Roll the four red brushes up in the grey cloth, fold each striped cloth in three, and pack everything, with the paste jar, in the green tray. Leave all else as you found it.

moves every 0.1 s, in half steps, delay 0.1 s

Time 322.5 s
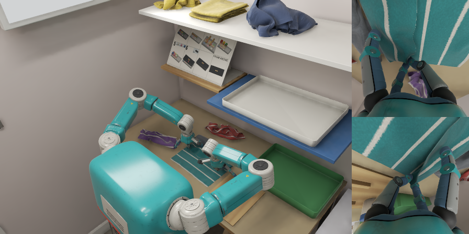C536 R539776518529592528566460563000t500498624i576500622m500506628r417500619e567713447 L496776562502597524498524403000t500500623i576500622m500491625r425500622e432700577

R496500496 L493500496
R497500497
L497498497
R499498499
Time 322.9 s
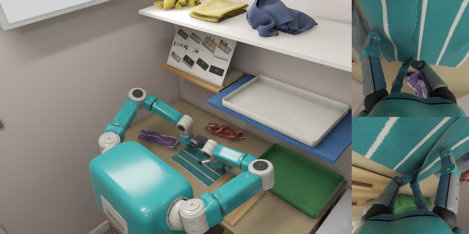C536 R538777517529592528566460563000t500498624i576500622m500506628r417500619e567713447 L496776561502597524498524403000t500500623i576500622m500491625r425500622e431700577

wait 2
R497496497m500467477r498500498 L499496499t500482487m500529479
R497494497t500508493i505500497m500479486r496500497 L497494497t500493494i505500498m500518487r495500497
Rt500484500i512500493m500503495r494500496 Lt500514500i514500492m500495496r486500492
R497494497t500474500i515500491m500523496r489500492 L496494499t500527500i515500490m500479498r486500491
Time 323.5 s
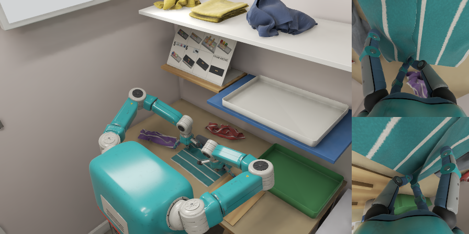C536 R538776517529592528566460563000t500496622i580500620m500506627r417500619e567713447 L495776561502597524498524403000t500502623i581500619m500490624r420500620e431700577

R497494497t500472500i515500490m500528497r489500492 L496492499t500528501i514500490m500476499r489500493
R497494497t500481499i511500492m500525498r494500495 L497492497t500521500i509500493m500480501r490500493
R499494496t500492500m500512499r497500497 L497494497t500510499i505500497m500491500r492500494
R499494496r496500496 L497494497i503500498
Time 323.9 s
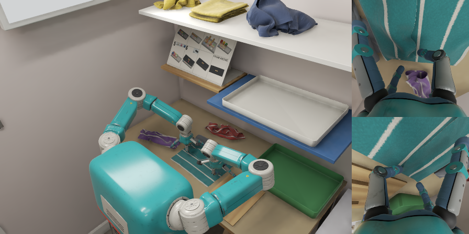C536 R538776516529592528566460563049t500468623i596500609m500531623r408500612e567713446 L495775561502597524498524403049t500531623i594500610m500469623r406500610e431699577

R497494497 L497494497t500501500i502500499
R496492499499502501500 L497492497
R494484497500506503500 L497488497499496499500
R492476497500512506500 L496482496494492497500
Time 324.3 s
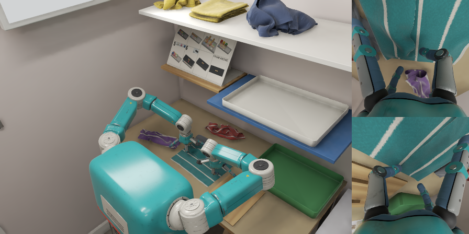C536 R537774516528592527568461562051t500468623i596500608m500532623r404500608e567712446 L494774560503597523499524403051t500532623i595500609m500468623r404500608e430699577

R489464494501520510500 L496476493493490496500i501500499
R485458495503524511500 L495470491493488496500
R486468494500528511500 L493470490493484496500
R483480494500530511500 L493472487493484496500
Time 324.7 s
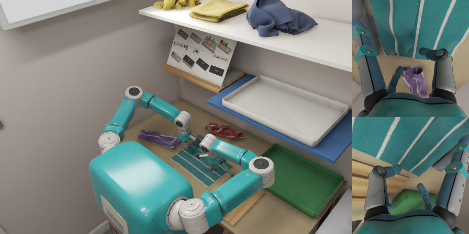C536 R535767515525594523581467549051t500468623i596500608m500532623r404500608e566709447 L494769558504598518509518402051t500532623i595500610m500468623r404500608e427696578

R482486493500530511500 L492480489492482497500
R482490490500528511500 L490484487492482497500
R482492490500528511500 L488488484493482498500
R482492493500530511500 L488490484493482498500
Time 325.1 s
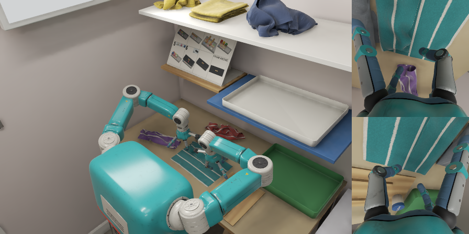C536 R531765513521596518592474529051t500468623i596500608m500532623r404500608e566710448 L492765556504599513523512403051t500532623i595500610m500468623r404500608e425695578

R482492493500530511500 L488492484493482498500
R483492491500528511500 L488492484493482498500
R482490490500528511500 L488490484493482498500
R483492491500528511500 L489490486493482498500
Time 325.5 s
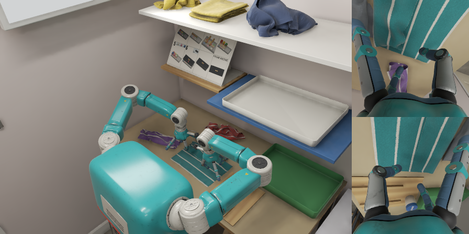C536 R527764511516598513598483508051t500468623i596500608m500532623r404500608e565710449 L489764552504600508536506407051t500532623i595500610m500468623r404500608e423695579

R485492493498526510500 L488492487494482500500
R487492493500524508500 L489494488496486499500
R489494494500518506500 L493494490496490499500
R492496494500512506500 L496494493497492500500
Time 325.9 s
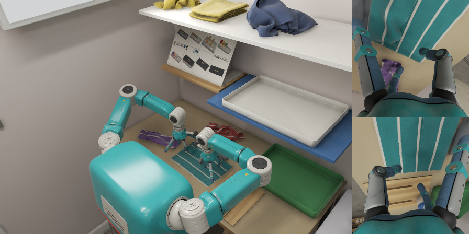C536 R524763510512599510599489491051t500468623i596500608m500532623r404500608e565711450 L487763550504600505546502411051t500532623i595500610m500468623r404500608e421694579

hold
hold
hold
R494500497500508500500 L494500494500498500500
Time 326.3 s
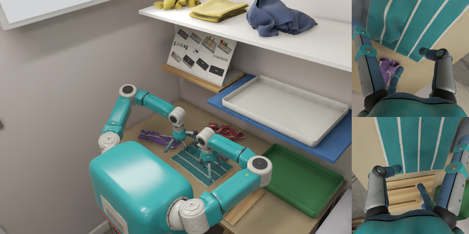C536 R524763510510599510599491488051t500468623i596500608m500532623r404500608e565711449 L487763549504600504548502412051t500532623i595500610m500468623r404500608e421694579

R490504496499516501500 L490506490500494500500e501496499
R485508493499522504500 L488510487497490500500
R480508491497528506500 L486510483497486500500
R480510491497532506500 L486512483497486503500
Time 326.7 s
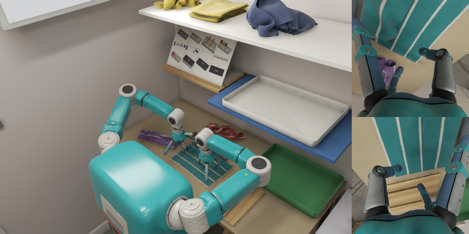C536 R521765508509599507596494472051t500468623i596500608m500532623r404500608e564712451 L485765547503600503554501416051t500532623i595500610m500468623r404500608e421694579

R482510493497532506500 L486512483497486503500
R482510490497532506500 L485514481499486501500
R480510488497532506500 L485514481499486501500
R479510490498530507500 L485514484499486501500
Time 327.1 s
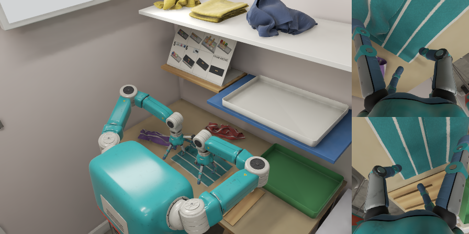C536 R517768506506600503586497450051t500468623i596500608m500532623r404500608e563715452 L482769543502600502563500422051t500532623i595500610m500468623r404500608e421696579

R480510491498530507500 L486514486499486501500
R482510493499532504500 L489516486499490501500
R483512491499530504500 L492520489499494501500
R486520491499520504500 L494520494
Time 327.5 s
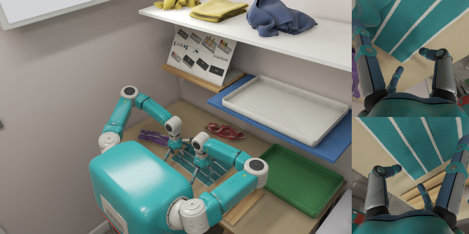C536 R513771505502600501572499431051t500468623i596500608m500532623r404500608e563718453 L480773540500600501568500427051t500532623i595500610m500468623r404500608e422698579

R490526493500510503500 L497516497
R494522497500504500500 L499512499
R496514499500502500500 L499508499
R499510499 L499508499
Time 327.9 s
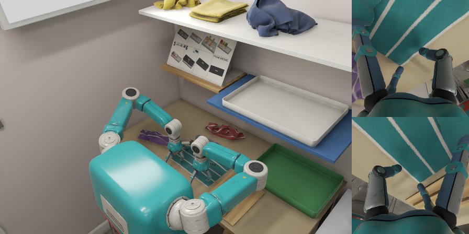C536 R512776504501600501569500427051t500468623i596500608m500532623r404500608e562721453 L480776540500600500569500427051t500532623i595500610m500468623r404500608e423700580

R499510499 L500508497
R499512499 L501512499
R499514499 L500516500
R500514500 L497514500
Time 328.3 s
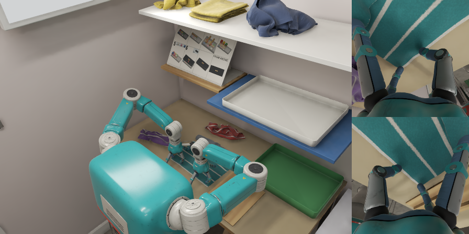C536 R512779504501600501569500427051t500468623i596500608m500532623r404500608e562723452 L480780540500600500569500427051t500532623i595500610m500468623r404500608e424702580

R500512500 L499512499
R499510499 L499508499
R499506499 L500504500
L500506500
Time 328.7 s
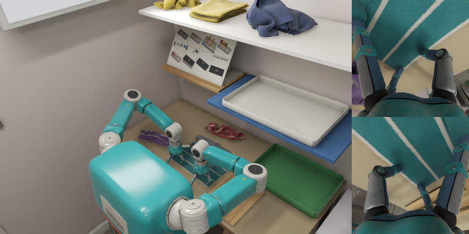C536 R512781504501600501569500427051t500468623i596500608m500532623r404500608e562724452 L480781540501600501569500427050t500531623i595500610m500468623r404500608e424703580

hold
Lm500501501
Rm500500501 Lt500499500
Rt500504500m500497501 Lt500495499i500500499m500507499r501500501
R500504497t500505500m500496501 L499506501t500489497i498500502m500515496r503500503
L497506503t500483494i496500503m500524491r506500505
Rt500506500m500495500 Lt500484494i495500504m500524491r506500505
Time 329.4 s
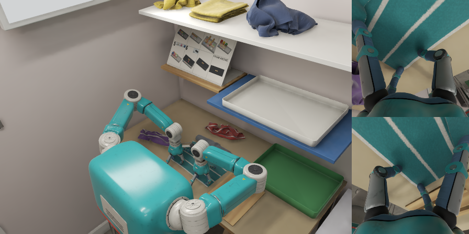C536 R512781504501600501569500427048t500470624i596500608m500531623r404500608e562724452 L480782540501600501569500427031t500523621i592500612m500479620r406500611e424703580

Rt500504500m500497500 Lt500487495i495500504m500516493r506500504
R500506497t500508497i499500501m500489497r501500501 Lt500492498i495500504m500509497r505500504
Rt500515494i497500503m500479493r503500503 Lt500509507i507500494m500488509r494500495
Rt500520491i494500505m500472488r505500504 L499496499t500507507m500489510
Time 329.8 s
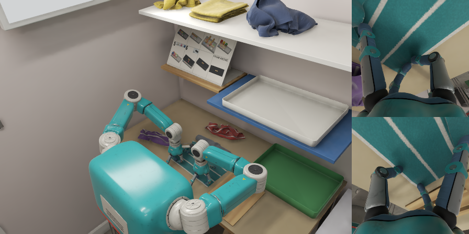C536 R512781504501600501569500427036t500477622i595500609m500526622r405500609e562724452 L480783540500600500569500427007t500512618i589500615m500492616r410500614e424704580

Rt500514494i493500505m500477490r505500504 Lt500503505m500492507
Rt500509497i494500504m500487494r505500504 Lt500499503m500498503
Rt500505499i495500504m500494499r505500504 Lt500496502m500500502
Rt500504500i494500504r506500504 Lt500495502m500501502r498500498
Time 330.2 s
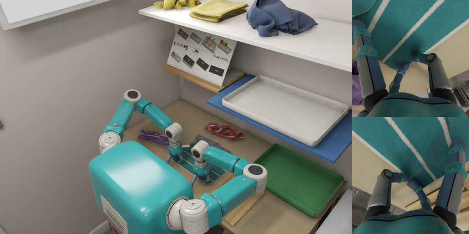C536 R512782504501600501569500427000t500491617i588500615m500505613r410500614e562725452 L480782540501600500569500427012t500512622i594500610m500487622r406500610e424703580

Rt500506499m500495500r506500504 L499498501500500500500m500502501
Rt500509498i495500503m500492498r506500504 L499500501t500501501m500504501
Rt500510497i495500503m500491497r506500503 Lm500505500
Rt500512495i495500503m500488495r506500503 Lm500505500
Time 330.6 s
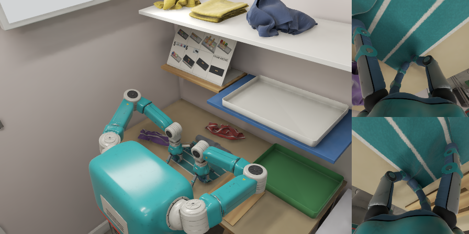C536 R512782504501600501569500427000t500492620i582500619m500504616r418500618e562725452 L480781540501600500568500427009t500511624i595500610m500489624r406500610e423703580

Rt500513494m500487493r506500503 Lm500506500
Rt500513493i498500501m500485492r505500502 Lt500492496i501500499m500509495r499500499
Rr504500502 Lt500485492i498500501m500518488r501500501
Lt500482489i496500504m500524482r504500503
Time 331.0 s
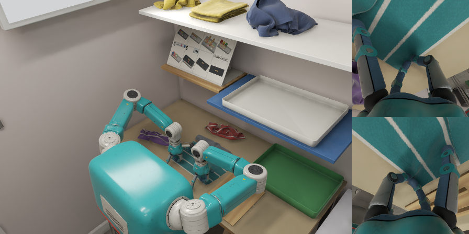C536 R512782504501600501569500427000t500494621i578500621m500505619r424500621e562724452 L480782540501600501568500427000t500505621i594500611m500496621r407500611e423703580

L499498499t500487492i494500504m500518487r505500504
Rt500513492i499500500 Li495500504r506500504
Rm500484489 Lt500500502i507500494m500500503r494500495
hold
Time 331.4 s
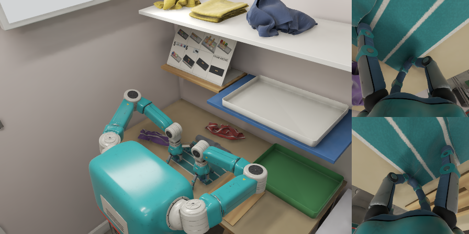C536 R512782504501600501569500427000t500494621i577500621m500506619r425500622e562724452 L480782540501600500569500427000t500505621i590500614m500496621r411500614e423703580

Ri498500501 Lt500499502m500502502
Lt500496501m500505503
Lt500495500m500506502
Lt500493499m500506500
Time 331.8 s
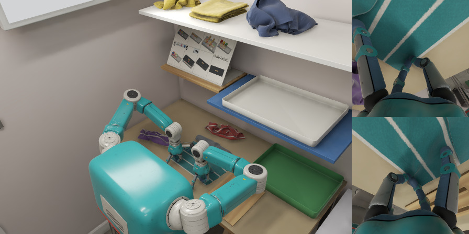C536 R512782504501600501569500427000t500494621i576500622m500506619r425500622e562724452 L480781540501600501568500427000t500507626i595500610m500498626r404500609e423703580

Lt500488493i500500499m500514493r501500501
R499500499 L497504500t500481488i498500502m500524485r504500503
R499496499 L499502501t500477484i495500504m500531478r506500505
R500490500 L499496501i495500504r505500504
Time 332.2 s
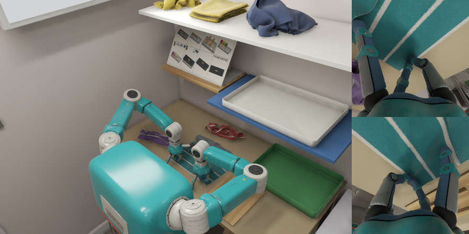C536 R512781504501600501569500427000t500494621i575500622m500505619r425500622e562724452 L480781540501600500568500427000t500507626i592500613m500500625r407500612e423703580

R500486500 L500492500i495500504r505500504
R500484500 L500488500i495500503m500528480r505500504
R499486499m500485490 L499486499501498501500r506500504
R499488499 L499488499i497500502
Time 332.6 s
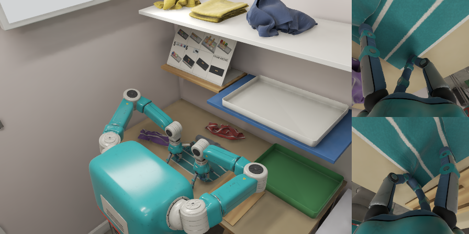C536 R512779504501600501569500427000t500494622i575500622m500504618r425500622e562723452 L480779540500600501569500428000t500508626i585500617m500502624r413500616e423702580

R499492499 L500492497500500500500i495500503r503500502
Lt500493497m500499501r503500502
R499496499 Lt500495497i502500498m500495499r499500499
Li508500495m500495498r494500496
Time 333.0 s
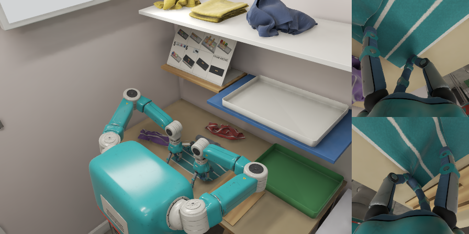C536 R512778504501600501569500427000t500494622i575500622m500504619r425500622e563722452 L480778540500600501569500428000t500508626i582500619m500498626r417500618e423701580

Li511500493r491500493
Lt500496498i509500493m500501497r491500493
Lt500496498m500504497r495500495
Lt500496497m500507496r496500497
Lt500496497i502500498r497500498
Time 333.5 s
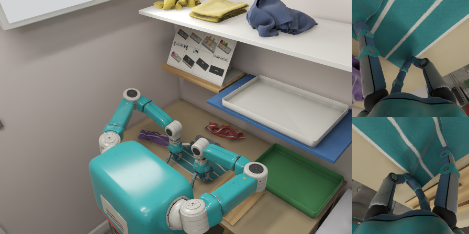C536 R512778504501600501569500427000t500494622i575500622m500504619r425500622e563722452 L480778540500600501569500428000t500505624i591500613m500494624r409500613e423701580

Li503500497
Lt500502499m500500498
Lt500516501i504500497m500486500r498500498
L499498499t500529502m500474500r497500497
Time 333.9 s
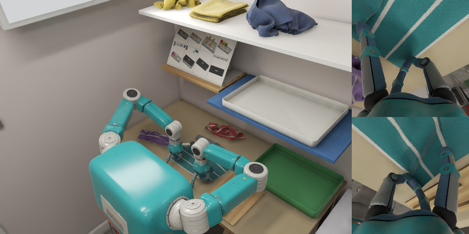C536 R512778504501600501569500427000t500494622i575500622m500504619r425500622e563722452 L480778540500600501569500428000t500506623i590500614m500494623r407500612e423701580

Lt500521500m500473501r497500497
Lt500515499i503500497m500482500
Li503500497
Li503500497
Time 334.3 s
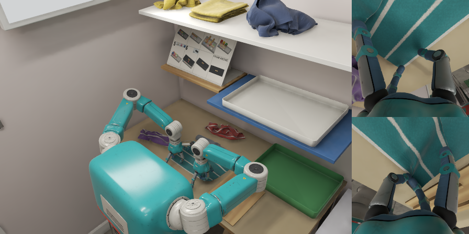C536 R512778504501600501569500427000t500494622i575500622m500504619r425500622e563722452 L480778540500600501569500428050t500532624i593500611m500469623r404500609e423702580

Lt500501500
Lt500499500
L500498497
hold
L499498499
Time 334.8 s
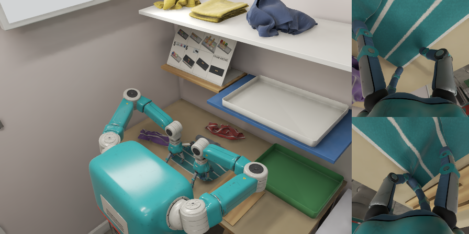C536 R512778504501600501569500427000t500494622i575500622m500504619r425500622e563722452 L480779540500600501569500428053t500533623i593500612m500467623r404500608e424702580

L497498497
L497500497
hold
L500498497
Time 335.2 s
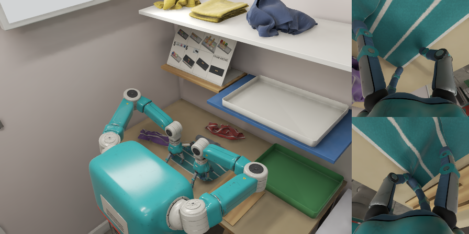C536 R512778504501600501569500427000t500494622i575500622m500504619r425500622e563722452 L480779540500600501569500428053t500533623i593500612m500467623r404500608e424702580

L499498496
hold
hold
L499498499
L499500499
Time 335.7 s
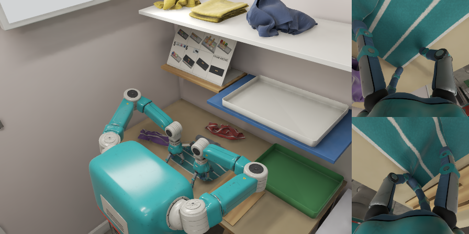C536 R512778504501600501569500427000t500494622i575500622m500504619r425500622e563722452 L480779539500600501569500428053t500533623i593500612m500467623r404500608e424702580

L499504499
L499508499
L499510499
L500510497
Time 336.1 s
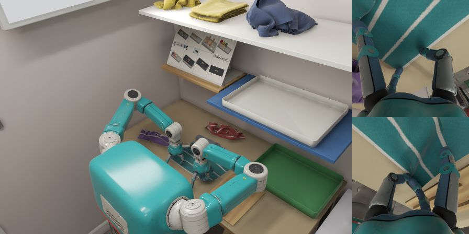C536 R512778504501600501569500427000t500494622i575500622m500504619r425500622e563722452 L480781539500600501569500428053t500533623i593500611m500467623r404500608e424703580

L500508497
L499508499t500501500m500501500
L497510500m500502500
hold
Lt500499500m500503500
Lt500495499i502500498m500508499r502500502
Lt500491498i499500501m500513497r505500504
L499510499t500488497i496500503m500517496r505500504
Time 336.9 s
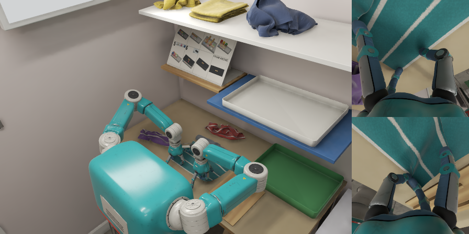C536 R512778503501600501569500427000t500494622i575500622m500504619r425500622e563722452 L480782539501600501569500428053t500532622i593500612m500466622r405500609e424704580

Lt500484494i496500503m500523492r505500504
L496508501t500483494i495500503m500519493r505500504
Lt500485495i495500504m500513495r505500504
Lt500489497i494500504m500508498r506500504
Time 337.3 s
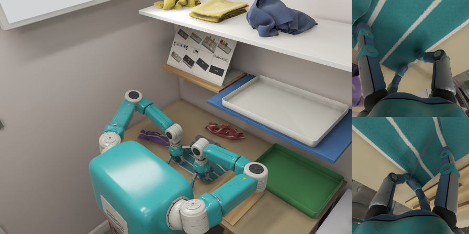C536 R512778504501600501569500427000t500494622i575500622m500504619r425500622e563722452 L480783538501600500569500428015t500517618i587500616m500489615r411500614e425704580

Lt500512506i510500492m500491508r492500494
Lt500516507m500490509
Lm500493507
R500498500 Lm500497505
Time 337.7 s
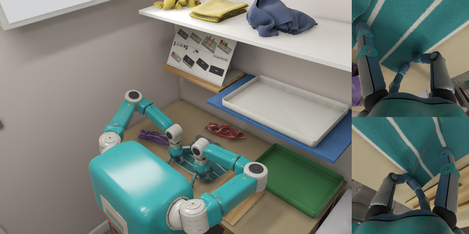C536 R512778504501600501569500427000t500494622i575500622m500504619r425500622e563722452 L480782539501600501569500428015t500517619i594500611m500489619r406500610e425704580

Lm500498504
Lm500499503
Lm500500503
hold
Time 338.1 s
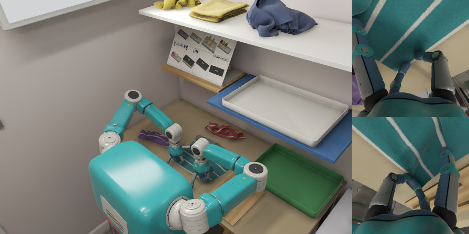C536 R512778504501600501569500427000t500494622i575500622m500504619r425500622e563722452 L480782539500600501569500428015t500520620i596500609m500491621r404500609e425704580

Lt500503502m500498501
Lt500495499i498500502m500507496r501500501
Lt500489496i495500504m500515490r504500503
Lt500487495m500520487r506500505
Li495500504m500514491r505500504
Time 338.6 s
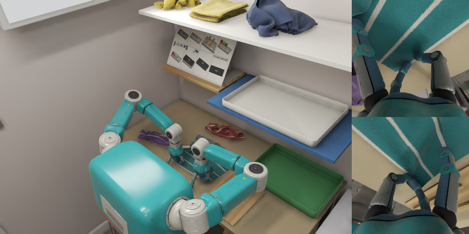C536 R512778504501600501569500427000t500494622i575500622m500504619r425500622e563722452 L480782538501600500569500428002t500515619i593500611m500501616r407500611e425704580

Lt500493497i495500504m500507496r505500504
Lt500509504i505500496m500490509r495500496
Lt500509504m500491509
Lr494500495
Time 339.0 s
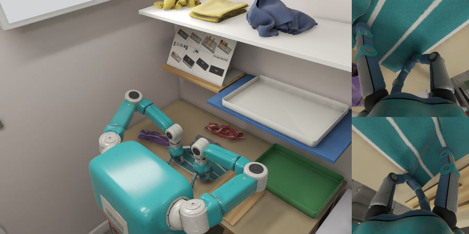C536 R512778504501600501569500427000t500494622i575500622m500504619r425500622e563722452 L480782539501600500569500428000t500515619i592500612m500501618r408500612e425704580

Lt500507504m500499506
L500498500500500500500m500499506
Lm500500504
Lt500493498i499500500m500503495r501500500
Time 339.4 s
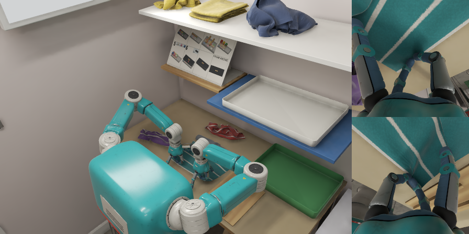C536 R512778504501600501569500427000t500494622i575500622m500504619r425500622e563722452 L480781539501600500569500428003t500520622i596500609m500504623r404500609e424704580

Lt500485494i497500503m500511487r503500503
Lt500481492i495500504m500517482r505500504
Li495500504m500513487r505500504
Li495500504m500512490r505500504
